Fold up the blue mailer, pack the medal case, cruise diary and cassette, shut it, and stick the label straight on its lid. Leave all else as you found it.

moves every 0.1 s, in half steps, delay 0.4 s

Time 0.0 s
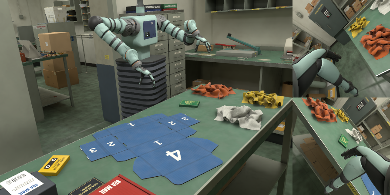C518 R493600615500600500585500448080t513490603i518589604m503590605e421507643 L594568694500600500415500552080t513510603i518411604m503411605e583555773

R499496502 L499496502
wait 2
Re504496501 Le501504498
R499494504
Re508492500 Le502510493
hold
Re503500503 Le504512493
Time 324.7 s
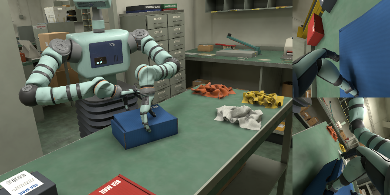C518 R481599521545589504573461555080t513495603i518588604m503590605e374570496 L496606487529595513532478592080t513511603i518420606m503411605e527565567

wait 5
Rt487502499
R502494501
R500486513501496504500 L502506508500500500500
R496474522505494509500 L508502512502498499500
R489468512505500517500 L521476515
R483466492503510524500t495500499 L537446519497504505500t506492501
R482468482501514527500t505496501 L547438539495512512500t499500500i500504501
R483476478500514527500t510494501 L553446560492516517500t494507498i500493499
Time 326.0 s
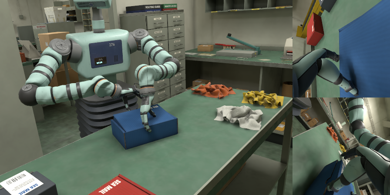C518 R481598523543590506573461556080t509495603i518588604m503590605e374569495 L497606488530594514532476592080t514509604i518419606m503411605e527565567

R486490473498512530500t510494501 L554458572492518521500t493509498i499487498
R489502468496510530500 L555468576492520523500i499487497
R491518463495508526500t503498500 L553474576495522524500
R492532465495508524500 L548480573495522524500e539518584
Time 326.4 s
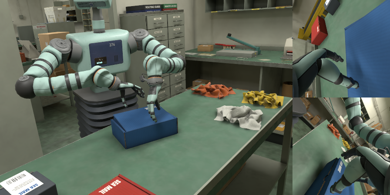C518 R476592520527596505583474549080t504494603i518588604m503590605e375559491 L505596494525596511537480591072t519502605i518425607m503411605e535562572

R493542477495506518500 L545488570492522523500e526524582
R497548490 L540494567492522523500
R498538499499500502500 L537498564493522525500
R496526501 L536500558495520524500
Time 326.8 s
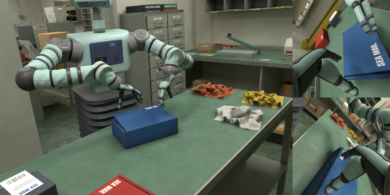C518 R474595512506600502590494542080t512489603i518588604m503590605e378551488 L516590510509600502553494584080t513510603i517414605m503411605e549564591

R498514501 L523500537496514516500
Rm500498501
L498500501
hold
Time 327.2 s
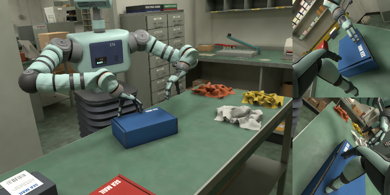C518 R473604510500600500591500541080t512489603i518588604m503591605e380554488 L524589524490599495566510574080t513510603i517415605m503411605e554569609

hold
hold
Rm499497501
hold
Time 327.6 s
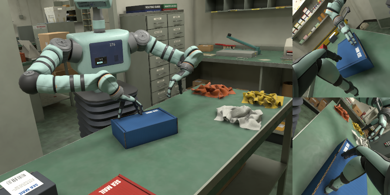C518 R473605510500600500591500541080t512489603i518588604m504591605e380555489 L526589527485599494569514571080t513510603i517415605m503411605e554570614

hold
L498498501
hold
Rm500497500
hold
Rm499496500
R499488502
R499464502m499496501
R498446501m500501500
R498442501
R499452502m501503500
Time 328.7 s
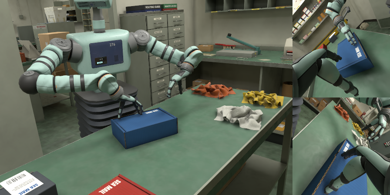C518 R473605510500600500591500541080t512489603i518588604m504590605e380555489 L526589527485599495569514571080t513510603i517415605m503411605e554570613

R499474502
hold
hold
hold
